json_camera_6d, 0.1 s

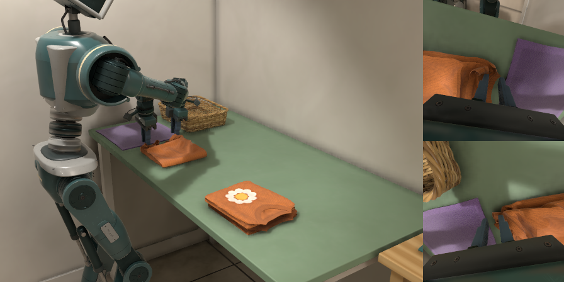R -153 -39 2130, -10 88 46, 51 44 -74, 22. L -266 -2 2047, -4 87 49, -50 -44 75, 22. Base. Camera 1579, -1 -93 -36
{"right": {"position": [-0.153, -0.039, 2.130], "rotation": [0.856, -0.156, 0.493, 0.507, 0.444, -0.739], "gripper": 0.022}, "left": {"position": [-0.266, -0.002, 2.047], "rotation": [-0.866, 0.216, -0.452, -0.499, -0.441, 0.746], "gripper": 0.022}, "base": [0.000, 0.000, 0.000]}

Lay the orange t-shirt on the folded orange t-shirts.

{"right": {"position": [-0.155, -0.046, 2.130], "rotation": [0.856, -0.153, 0.495, 0.506, 0.453, -0.734], "gripper": 0.022}, "left": {"position": [-0.268, -0.009, 2.049], "rotation": [-0.866, 0.212, -0.453, -0.498, -0.451, 0.741], "gripper": 0.022}, "base": [0.000, 0.000, 0.000]}
